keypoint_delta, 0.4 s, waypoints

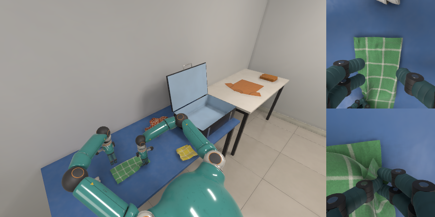R -155 983 737, 1 100 1, 52 0 -85, 0, tips 0 -6 145, 12 4 147, -12 1 147. L -347 838 658, 0 100 1, -59 -1 81, 40, tips 0 29 146, 12 -28 146, -12 -28 147. Base. Camera 1011, -1 56 83, 100 1 0

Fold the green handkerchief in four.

R495481506t500532477i500472483m500474482 L500500500497500504503500496t500500500i500500500m500500500 B500500500
